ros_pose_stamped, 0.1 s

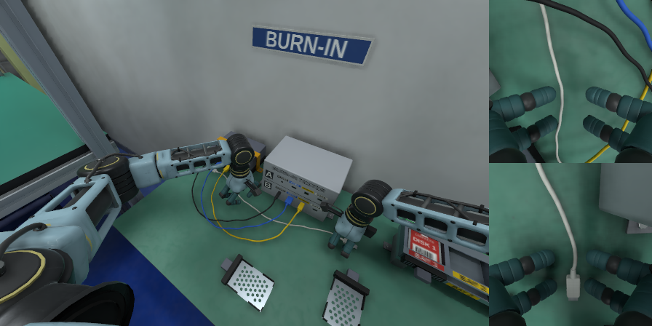R 474 -149 -4, -1 0 -100, 97 -26 -1, 29, tips 19 -22 109, 19 23 109, -19 23 110, -19 -23 109. L 488 186 28, -1 0 -100, -86 50 1, 28, tips 19 22 109, 19 -22 109, -19 -22 109, -19 22 109. Base. Camera 131 30 576, 67 26 -70, 37 -93 0
right_pose: {position: {x: 0.4742, y: -0.1492, z: -0.0037}, orientation: {x: -0.794, y: -0.607, z: 0.002, w: 0.003}}
right_gripper: {position: 0.0288}
right_thumb: {thumb_x: 0.0187, thumb_y: -0.0224, thumb_z: 0.1094}
right_index: {index_x: 0.0186, index_y: 0.0227, index_z: 0.1094}
right_middle: {middle_x: -0.0186, middle_y: 0.0226, middle_z: 0.1095}
right_ring: {ring_x: -0.0186, ring_y: -0.0227, ring_z: 0.1093}
left_pose: {position: {x: 0.4879, y: 0.1862, z: 0.0278}, orientation: {x: 0.498, y: -0.867, z: -0.002, w: 0.002}}
left_gripper: {position: 0.0276}
left_thumb: {thumb_x: 0.0186, thumb_y: 0.0220, thumb_z: 0.1091}
left_index: {index_x: 0.0186, index_y: -0.0217, index_z: 0.1092}
left_middle: {middle_x: -0.0186, middle_y: -0.0222, middle_z: 0.1091}
left_ring: {ring_x: -0.0186, ring_y: 0.0218, ring_z: 0.1095}
base: {forward: 0.0000, left: 0.0000, turn_left: 0.000}

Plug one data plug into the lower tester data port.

right_pose: {position: {x: 0.4742, y: -0.1493, z: -0.0111}, orientation: {x: -0.794, y: -0.608, z: 0.000, w: 0.003}}
right_gripper: {position: 0.0204}
right_thumb: {thumb_x: 0.0187, thumb_y: -0.0175, thumb_z: 0.1094}
right_index: {index_x: 0.0186, index_y: 0.0178, index_z: 0.1094}
right_middle: {middle_x: -0.0186, middle_y: 0.0177, middle_z: 0.1095}
right_ring: {ring_x: -0.0186, ring_y: -0.0178, ring_z: 0.1093}
left_pose: {position: {x: 0.4878, y: 0.1862, z: 0.0276}, orientation: {x: 0.498, y: -0.867, z: -0.002, w: 0.002}}
left_gripper: {position: 0.0275}
left_thumb: {thumb_x: 0.0186, thumb_y: 0.0214, thumb_z: 0.1094}
left_index: {index_x: 0.0186, index_y: -0.0218, index_z: 0.1095}
left_middle: {middle_x: -0.0186, middle_y: -0.0225, middle_z: 0.1092}
left_ring: {ring_x: -0.0186, ring_y: 0.0217, ring_z: 0.1096}
base: {forward: 0.0001, left: 0.0000, turn_left: 0.000}
